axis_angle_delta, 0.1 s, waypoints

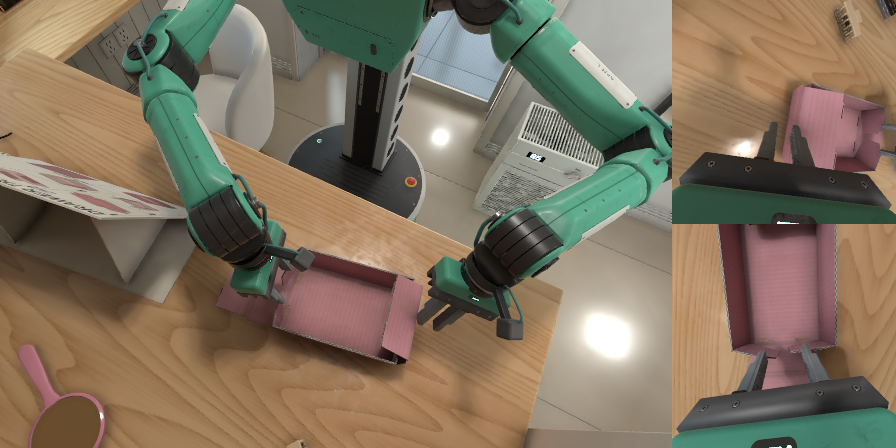R 658 158 68, -7 23 -97, 95 32 1, 50. L 594 411 71, 43 -21 -88, 20 -92 32, 20. Base. Camera 806 336 707, -41 -21 -89, -48 88 2

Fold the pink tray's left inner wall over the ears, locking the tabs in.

right position: 0.0 0.1 -1.6; rotation: -0.64 0.75 -0.15 0.6; gripper: 5.2
left position: 0.3 -0.8 -0.1; rotation: -0.94 0.30 -0.16 0.6; gripper: 2.7
base: 0.0 0.0 0.0
